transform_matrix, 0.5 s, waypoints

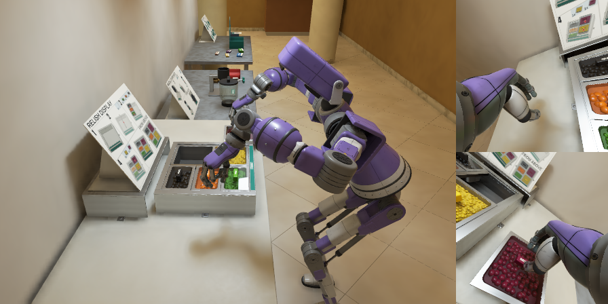R 469 -257 130, 1 1 -100, 100 3 1, 30, tips 15 24 124, 24 69 125, 7 69 126, -10 40 66. L 539 360 202, 0 0 -100, -88 -48 0, 29, tips 15 -25 124, 24 -68 125, 7 -69 125, -10 -40 66. Base. Camera 461 1251 817, 4 -87 -49, -100 -4 0
right matrix: -0.033 0.999 0.007 0.469 0.999 0.033 0.006 -0.257 0.006 0.007 -1.000 0.130; gripper: 0.030; thumb: 0.015 0.024 0.124; index: 0.024 0.069 0.125; middle: 0.007 0.069 0.126; ring: -0.010 0.040 0.066
left matrix: 0.482 -0.876 0.002 0.539 -0.876 -0.482 0.002 0.360 -0.001 -0.002 -1.000 0.202; gripper: 0.029; thumb: 0.015 -0.025 0.124; index: 0.024 -0.068 0.125; middle: 0.007 -0.069 0.125; ring: -0.010 -0.040 0.066
base: 0.000 0.000 0.000

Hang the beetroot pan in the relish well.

right matrix: -0.032 0.999 0.005 0.467 0.999 0.032 0.004 -0.269 0.004 0.005 -1.000 0.118; middle: 0.007 0.070 0.126; ring: -0.010 0.041 0.065
left matrix: 0.481 -0.877 0.000 0.538 -0.877 -0.481 0.002 0.359 -0.002 -0.001 -1.000 0.202; gripper: 0.030; middle: 0.007 -0.070 0.125
base: 0.000 0.000 -0.001
